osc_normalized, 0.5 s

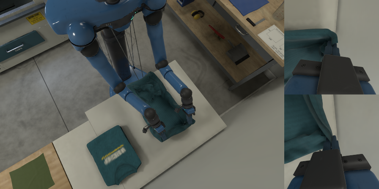R 731 -81 130, 76 6 -64, 64 5 76, 6. L 735 138 130, 74 -18 -64, 62 -15 77, 4. Base. Camera 685 -229 1243, -26 16 -95, 52 85 0

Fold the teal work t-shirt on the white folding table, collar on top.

[0.257, -0.003, -0.350, -0.014, 0.219, 0.043, 1.00, 0.272, -0.009, -0.349, 0.050, 0.212, 0.042, 1.00, 0.000, 0.000, 0.000]
